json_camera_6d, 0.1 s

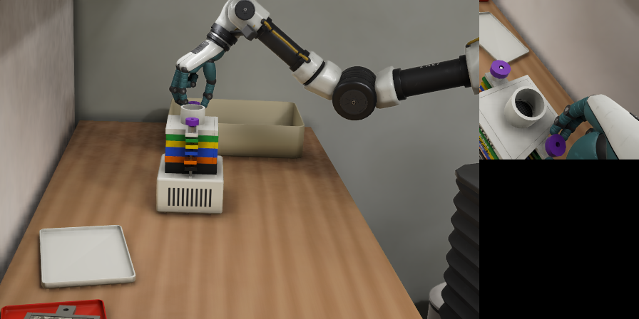R -100 -127 1780, -5 95 31, -92 8 -39, 28, tips 15 26 125, 24 68 126, 6 69 125, -9 40 66, -22 39 59. Base. Camera 623, 5 -95 -30
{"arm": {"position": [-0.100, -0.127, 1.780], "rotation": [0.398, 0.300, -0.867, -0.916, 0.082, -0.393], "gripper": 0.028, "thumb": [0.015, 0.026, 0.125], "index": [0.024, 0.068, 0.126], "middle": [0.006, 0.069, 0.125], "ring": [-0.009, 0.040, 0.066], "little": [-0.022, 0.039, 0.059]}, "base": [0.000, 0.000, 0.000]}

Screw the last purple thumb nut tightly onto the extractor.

{"arm": {"position": [-0.100, -0.128, 1.780], "rotation": [0.536, 0.280, -0.796, -0.843, 0.123, -0.524], "gripper": 0.020, "thumb": [0.015, 0.029, 0.125], "index": [0.024, 0.064, 0.126], "middle": [0.006, 0.065, 0.125], "ring": [-0.009, 0.040, 0.065], "little": [-0.021, 0.039, 0.059]}, "base": [0.000, 0.000, 0.000]}
